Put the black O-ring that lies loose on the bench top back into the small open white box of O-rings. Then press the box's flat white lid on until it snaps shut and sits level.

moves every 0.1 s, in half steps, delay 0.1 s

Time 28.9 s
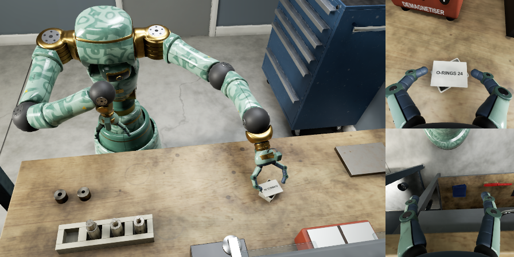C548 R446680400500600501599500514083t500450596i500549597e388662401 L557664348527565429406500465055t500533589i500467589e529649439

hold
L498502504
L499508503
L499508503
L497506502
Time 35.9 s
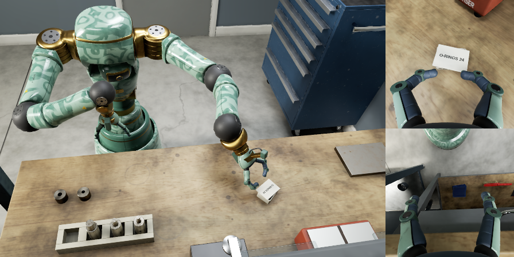C548 R446680400500600501599500514083t500450596i500549597e388662401 L551665352557568453437499423027t500518584i500480584e526648434

L496510505t500498499i500510496
L499508503t500500501i500500501
L498504501t500501501i500497502
L502500499
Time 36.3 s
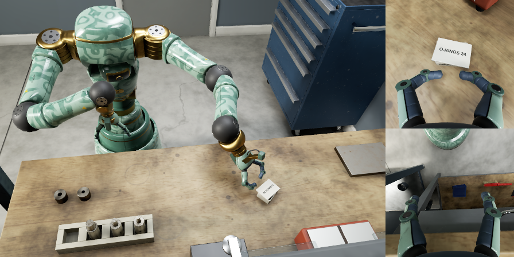C548 R446680400500600501599500514083t500450596i500549597e388662401 L551668352557568453437500423023t500518584i500484584e526649435

L502498496
L503498498
L503498498
L503496498
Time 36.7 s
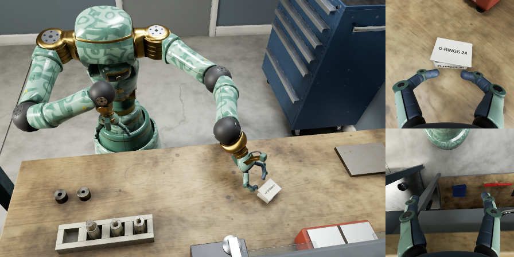C548 R446680400500600501599500514083t500450596i500549597e388662401 L552668351557568453437500423026t500519584i500482585e526649434

L502496499
L500498500
hold
hold
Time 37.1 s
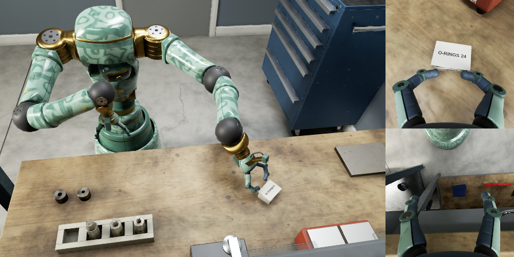C548 R446680400500600501599500514083t500450596i500549597e388662401 L553668350557568453437499423026t500519584i500482585e525649433

hold
hold
hold
L495494503
L492488502
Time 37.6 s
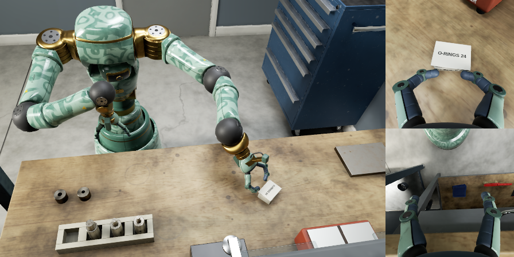C548 R446680400500600501599500514083t500450596i500549597e388662401 L553668350557568453437500423026t500519584i500482585e525649433

L496484500
L503484498
L511486491500502500500
L517492486500504500500
